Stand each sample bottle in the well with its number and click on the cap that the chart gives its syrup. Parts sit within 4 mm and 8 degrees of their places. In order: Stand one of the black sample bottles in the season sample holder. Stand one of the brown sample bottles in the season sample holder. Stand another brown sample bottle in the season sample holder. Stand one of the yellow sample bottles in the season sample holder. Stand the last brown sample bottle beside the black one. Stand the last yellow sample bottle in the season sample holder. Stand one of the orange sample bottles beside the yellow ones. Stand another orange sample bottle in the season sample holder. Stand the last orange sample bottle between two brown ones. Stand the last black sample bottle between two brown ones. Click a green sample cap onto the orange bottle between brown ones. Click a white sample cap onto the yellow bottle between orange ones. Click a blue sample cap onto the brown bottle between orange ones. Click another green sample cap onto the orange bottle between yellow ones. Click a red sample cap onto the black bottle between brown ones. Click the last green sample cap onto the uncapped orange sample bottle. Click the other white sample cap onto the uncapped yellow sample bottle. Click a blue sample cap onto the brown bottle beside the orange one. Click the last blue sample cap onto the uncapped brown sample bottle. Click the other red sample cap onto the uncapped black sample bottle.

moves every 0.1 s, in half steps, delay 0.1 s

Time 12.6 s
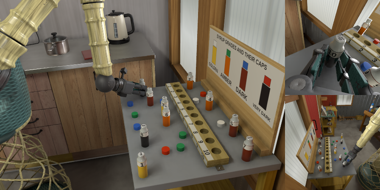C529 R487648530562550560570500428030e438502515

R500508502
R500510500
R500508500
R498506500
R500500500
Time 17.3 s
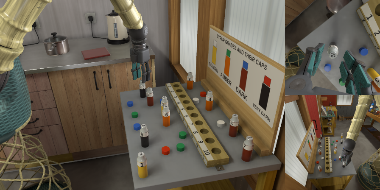C529 R490635532500600500572500431050e451489462

R498546500e516522524
R498532500e512516518
R498516500e506508510
Re502502504
hold
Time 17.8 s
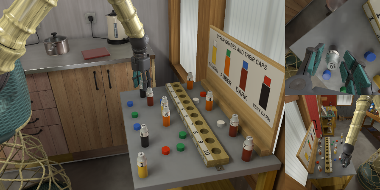C529 R490643532500600500572500431050e454493466

R500498500500500500472
hold
hold
hold
R500496500
R500480500
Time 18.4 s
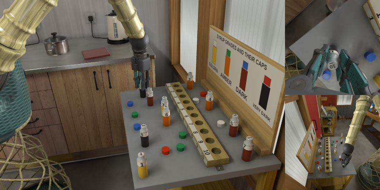C529 R490643532500600500572500431029e454493466

R502456498500500500490
R504430490
R510412480e471464440
R519410466e473468428
R527418452e477476424
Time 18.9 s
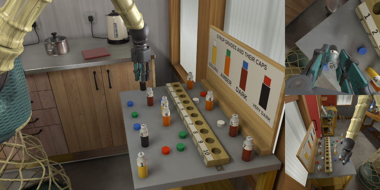C529 R492627529500600500572500431029e447485453

R535432437e483484420
R541446425e487492420
R547460415e491498422
R550472411e495504426
R550486409e499512430
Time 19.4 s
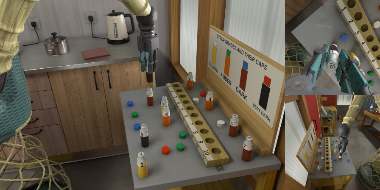C529 R501612512499600501572501431029e444482435

R550496407e501516434
R552500407e503518436
R552504407e505520438
R550512407e507524442
R550514407e505526446
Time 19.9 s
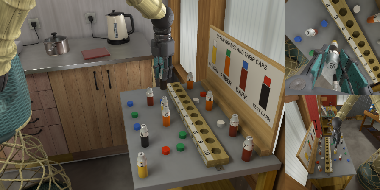C529 R516611484499600501572501431029e445489413

R550516409e505528448
R550518409e507530450
R548520409e507532452
R548520409e507534454
R550520409e509534456
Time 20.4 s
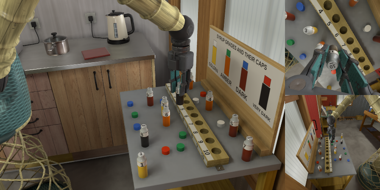C529 R529616461499600501572501431029e446496401

R550522409498500498500e509536458
R548524409e509538462
R546526409e509540464
R548526411e513540466
R549528413e515542470
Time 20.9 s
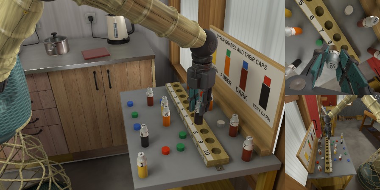C529 R542622436499600500572501431029e449506389

R541530425e514540476
R533532437e514538482
R521526460e512526490
R510520480e508516496
R502508496e506508500
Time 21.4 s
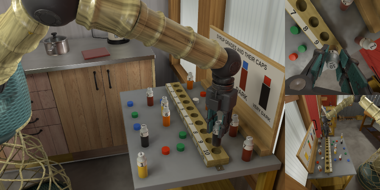C529 R553631417499600500572501431029e453517383

R498500504
hold
hold
hold
hold
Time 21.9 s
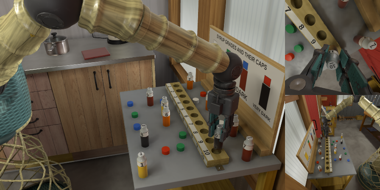C529 R554633416500600500572500431029e453517383

R496496504
R496496504
hold
hold
hold
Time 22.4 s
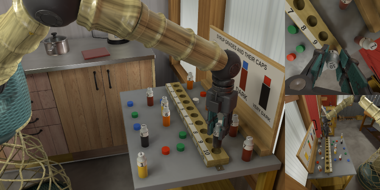C529 R553632417500600500572500431029e453517383

hold
R500506492
R498508490
R496510494
R496512500
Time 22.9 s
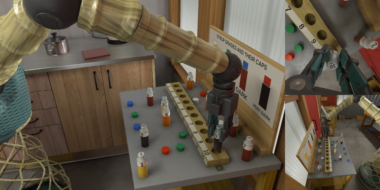C529 R553634415500600500572500431029e453518382

R498514502
R498514504
R498514502
R500520500
R500518500
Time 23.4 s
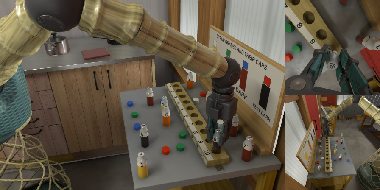C529 R553637416500600500572500431029e454519383

R500514498
R500508498
hold
hold
R500498502500500500500
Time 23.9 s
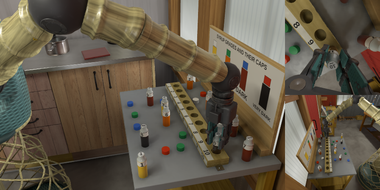C529 R553640416499600500572501431029e455521383

hold
hold
hold
hold
hold
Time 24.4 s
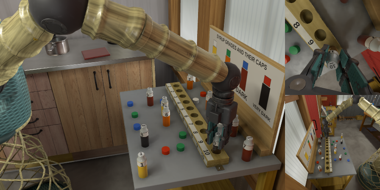C529 R553640416499600500572501431029e455521383

hold
hold
R498498502500500500510
hold
hold
hold
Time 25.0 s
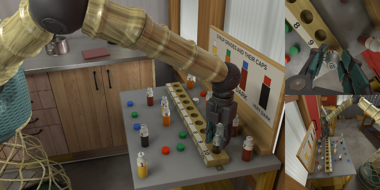C529 R553640416499600500572501431039e455521383

R500494500
R500478500
R500456500
R504434500498500498500
R510428500498500498511
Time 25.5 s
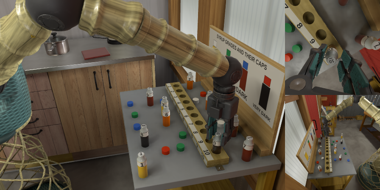C529 R553634415499600500572501431039e454519383

R520446500500500500500e498494502
R536472497e516516508
R564494491e538534523
R586506485e553546537
R586512485e553550541
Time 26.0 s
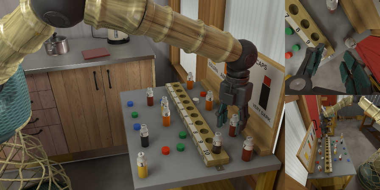C529 R564624414499600500572500431050e456519386

R570512489e547546537
R542512495
R516514502
R500508504
R496498506
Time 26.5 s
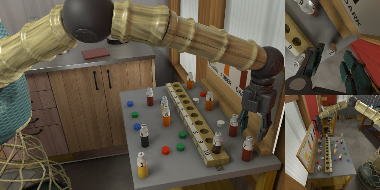C529 R578629411499600500572501431050e466528394

hold
hold
hold
R496502504
R496518504
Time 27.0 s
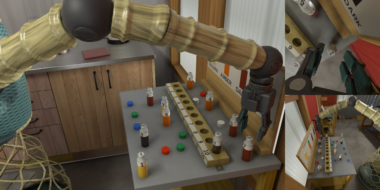C529 R578628411500600500572500431050e466527394

R496538504
R496554502
R500558498
R500552496
R502538496
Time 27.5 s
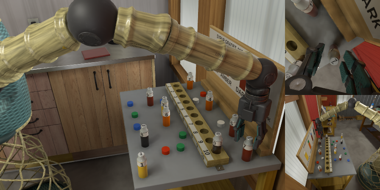C529 R577640413500600500572500431050e469533395

R502520496
R500508496
hold
R498494504500500500472
hold
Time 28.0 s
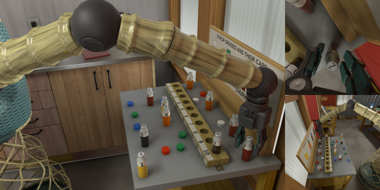C529 R578644411499600500572501431044e470535395

R496494506
hold
R496492504
R496478504
R496462506500500498490
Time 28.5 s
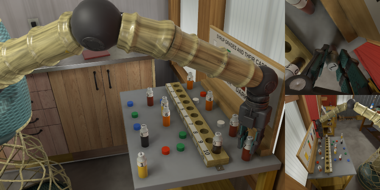C529 R577643412499600500572501431029e469534395

R490458512e492492492
R480464524e492490494
R465474549e492482498
R453478571498500502500e490474504
R443484583
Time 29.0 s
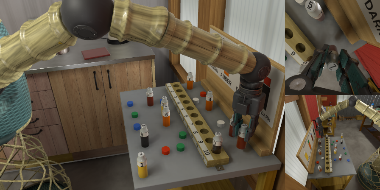C529 R571634421500600500572500431028e464524395

R442486589
R440488589
R442490589
R441492587e494480516
R445496581
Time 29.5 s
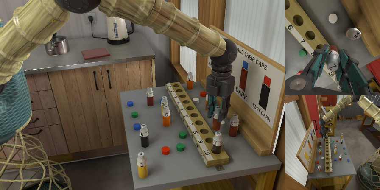C529 R557630443500600499572499431028e461513401

R453498569
R465504553
R479512532
R488514518
R494508508
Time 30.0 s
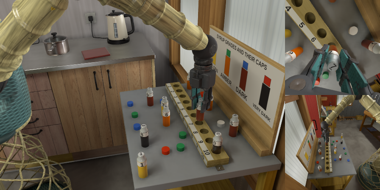C529 R547632458499600499572500431028e460508408

hold
hold
hold
hold
R500496500
R500498498
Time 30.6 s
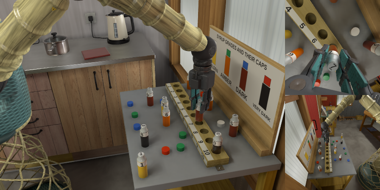C529 R546633458499600500572500431028e460508408

hold
hold
hold
R498508500
R498518500
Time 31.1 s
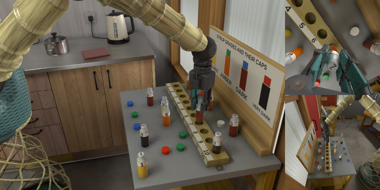C529 R547633458500600500572500431028e460508408

R500524500
R500524502
R498522502e508514496
R498520500
hold
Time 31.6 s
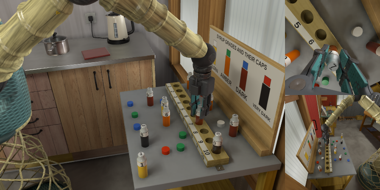C529 R547639458499600500572500431028e463511409

hold
R498498502
hold
hold
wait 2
R500500500
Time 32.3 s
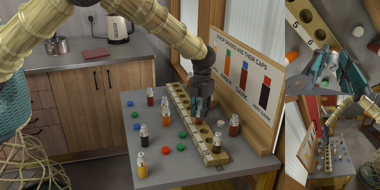C529 R547640458500600500572500431028e463512409

hold
R498498500
R498498500
hold
R498498500500500500511
hold
